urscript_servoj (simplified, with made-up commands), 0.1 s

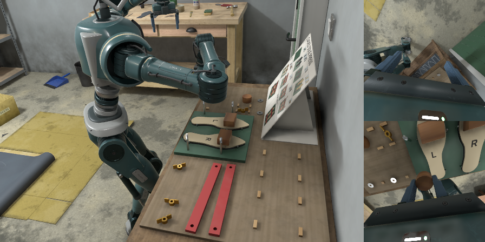R joints 78 53 -77 128 -94 97 113, 349 -180 144, 1 0 -100, -62 -79 -1, 40. L joints 98 73 -70 119 -73 113 133, 347 322 286, -1 1 -100, 99 -12 -1, 110. Torso joints 427. Base. Camera -94 -1243 730, 25 81 -53, 94 -34 -8
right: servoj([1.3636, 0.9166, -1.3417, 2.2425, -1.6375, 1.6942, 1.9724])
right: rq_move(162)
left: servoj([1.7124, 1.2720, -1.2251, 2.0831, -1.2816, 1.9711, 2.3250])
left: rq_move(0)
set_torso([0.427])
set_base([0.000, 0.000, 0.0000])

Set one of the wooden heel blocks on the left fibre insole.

right: servoj([1.3018, 1.0357, -1.3545, 2.3785, -1.6755, 1.6537, 1.9717])
right: rq_move(186)
left: servoj([1.7123, 1.2716, -1.2254, 2.0824, -1.2828, 1.9713, 2.3246])
set_base([0.000, 0.000, -0.0001])
